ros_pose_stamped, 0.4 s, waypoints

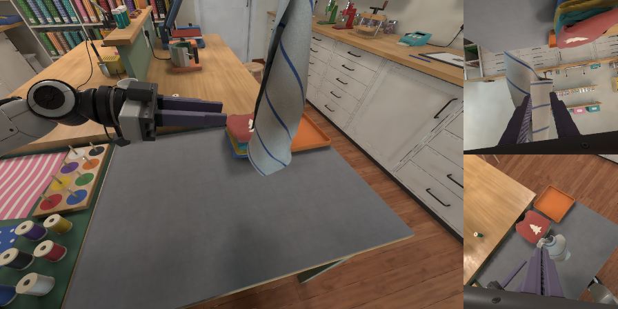R 441 -73 1272, 41 -7 -91, -69 -68 -26, 2. L 463 28 1062, 22 -95 -21, 97 23 1, 35. Base. Head 0 46. Camera 151 0 1259, 70 0 -72, 0 -100 0
right_pose: {position: {x: 0.4410, y: -0.0730, z: 1.2720}, orientation: {x: -0.892, y: 0.399, z: -0.205, w: 0.052}}
right_gripper: {position: 0.0017}
left_pose: {position: {x: 0.4627, y: 0.0278, z: 1.0622}, orientation: {x: 0.484, y: 0.607, z: -0.391, w: 0.495}}
left_gripper: {position: 0.0348}
base: {forward: 0.0000, left: 0.0000, turn_left: 0.000}
head: {pan: -0.001, tilt: 0.798}

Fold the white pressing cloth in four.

right_pose: {position: {x: 0.4438, y: -0.0755, z: 1.2682}, orientation: {x: -0.859, y: 0.466, z: -0.209, w: 0.033}}
right_gripper: {position: 0.0000}
left_pose: {position: {x: 0.4506, y: 0.0279, z: 1.0551}, orientation: {x: 0.456, y: 0.621, z: -0.373, w: 0.517}}
base: {forward: -0.0001, left: 0.0001, turn_left: 0.000}
head: {pan: -0.001, tilt: 0.800}
